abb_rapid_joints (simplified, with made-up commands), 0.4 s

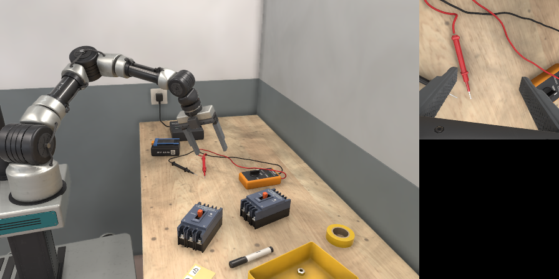R joints -64 62 -87 105 -100 -64 -99, 589 87 96, 37 2 -93, 77 -56 30, 100. Torso joints 196. Camera 258 -973 617, 27 88 -40, 96 -29 0
MoveAbsJ [-63.6,62.2,-86.5,104.8,-100.5,-64.2,-98.8], v10, fine, tool0;
g_MoveTo 100.3;
Set_torso [195.9];

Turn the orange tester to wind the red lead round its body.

MoveAbsJ [-63.3,61.1,-83.8,131.4,-49.5,-55.0,-115.1], v300, fine, tool0;
